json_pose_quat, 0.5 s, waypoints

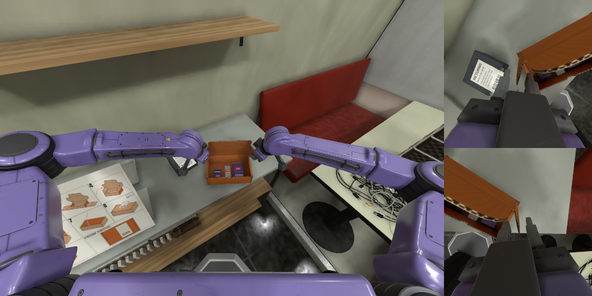R 546 -155 151, 45 11 -89, 66 -71 24, 34. L 533 93 152, 46 -6 -89, -54 -81 -22, 34. Base. Camera 128 0 682, 65 0 -76, 0 -100 0
{"right": {"position": [0.546, -0.155, 0.151], "rotation": [0.036, 0.894, 0.380, 0.235], "gripper": 0.034}, "left": {"position": [0.533, 0.093, 0.152], "rotation": [0.044, -0.923, 0.304, -0.234], "gripper": 0.034}, "base": [0.000, 0.000, 0.000]}

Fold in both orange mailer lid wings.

{"right": {"position": [0.544, -0.156, 0.153]}, "left": {"position": [0.531, 0.093, 0.153], "rotation": [0.040, -0.925, 0.299, -0.230]}, "base": [0.000, 0.000, 0.001]}
